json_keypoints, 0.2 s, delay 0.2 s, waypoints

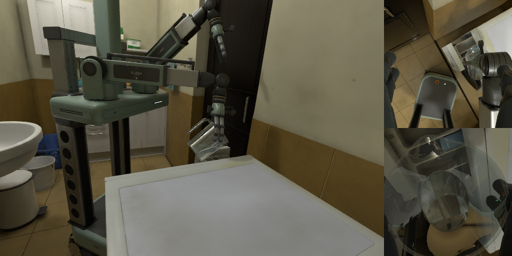R 562 -51 75, 3 -26 -97, 49 -84 24, 115, tips 0 -70 146, 12 66 149, -12 59 148. L 520 148 422, 36 -2 -93, 24 -96 12, 126, tips 0 75 145, 12 -74 147, -12 -74 147. Camera 744 -829 350, -33 90 -29, 93 37 7
{"right": {"points": [558.0, -20.3, 191.1, 529.3, 5.2, 58.9, 594.9, -108.1, 91.7], "thumb": [0.0, -69.6, 146.2], "index": [11.5, 66.0, 148.6], "middle": [-11.5, 58.9, 148.2]}, "left": {"points": [477.1, 150.5, 534.3, 537.6, 77.1, 430.9, 503.0, 218.1, 413.9], "thumb": [0.0, 75.2, 145.4], "index": [11.5, -74.1, 146.5], "middle": [-11.5, -74.1, 146.5]}}

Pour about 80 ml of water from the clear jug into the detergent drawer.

{"right": {"points": [576.4, -7.0, 174.0, 535.4, -0.8, 46.4, 597.6, -98.6, 78.2], "thumb": [0.0, -52.0, 151.0], "index": [11.5, 54.5, 151.7], "middle": [-11.5, 32.8, 149.1]}, "left": {"points": [477.8, 150.3, 534.8, 537.3, 77.0, 430.8, 502.8, 218.0, 414.3]}}
